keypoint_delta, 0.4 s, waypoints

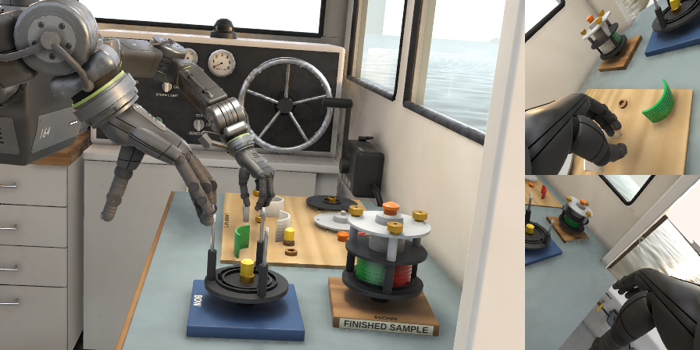R -97 198 644, 0 100 1, 97 0 23, 81, tips 13 -10 103, 18 89 104, 3 90 105, -11 90 102, -24 88 86. L 6 375 1331, 0 100 0, -83 0 56, 18, tips 12 -24 105, 20 -55 106, 5 -54 105, -8 -34 55, -18 -33 50. Base. Camera 467, 2 23 97, 100 -7 0

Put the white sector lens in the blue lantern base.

R500500500 L563492520491500491509500507t500500500i500500500m500500500r500500500l500500499 B500500500
